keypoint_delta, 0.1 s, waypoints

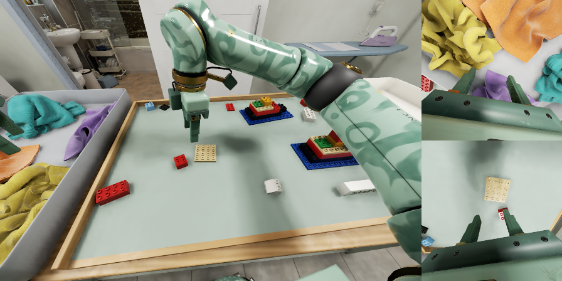R -53 253 280, -9 100 -3, 37 0 -93, 49. L -468 237 233, 0 100 0, -62 0 78, 69. Base. Head -14 46. Camera 353, 0 72 69, 100 0 0

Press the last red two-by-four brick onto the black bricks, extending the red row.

R449506463499499499499499499 L499500499502500501502499501 B500500500
